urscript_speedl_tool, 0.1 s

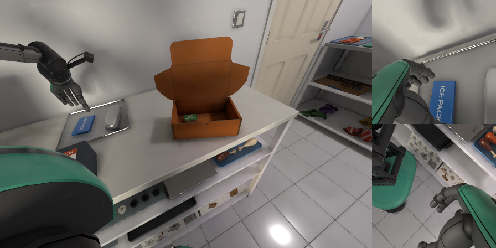R 395 380 -1, 7 88 -47, -67 39 64, 60, tips 15 9 124, 24 85 125, 6 85 125, -9 41 66, -22 39 59. L -450 268 471, 1 100 -1, 76 -1 -65, 90, tips 15 6 125, 21 -100 125, 4 -99 126, -13 -100 122, -27 -98 105. Base. Head 32 33. Camera 1275, -5 65 76, 100 8 0

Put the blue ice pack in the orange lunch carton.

speedl(in_tool([0.000, 0.000, 0.000, 0.00, 0.00, 0.00]), a=5) # right
rq_move(95) # right
set_thumb([0.000, 0.000, 0.000]) # right
set_index([0.000, 0.000, 0.000]) # right
set_middle([0.000, 0.000, 0.000]) # right
set_ring([0.000, 0.000, 0.000]) # right
set_little([0.000, 0.000, 0.000]) # right
speedl(in_tool([-0.025, -0.028, 0.020, -0.01, 0.00, -0.71]), a=5) # left
rq_move(17) # left
set_thumb([0.000, 0.000, 0.000]) # left
set_index([0.000, 0.000, 0.000]) # left
set_middle([0.000, 0.000, 0.000]) # left
set_ring([0.000, 0.000, 0.000]) # left
set_little([0.000, 0.000, 0.000]) # left
set_base([0.000, 0.000, 0.00])
set_head([0.00, 0.00])
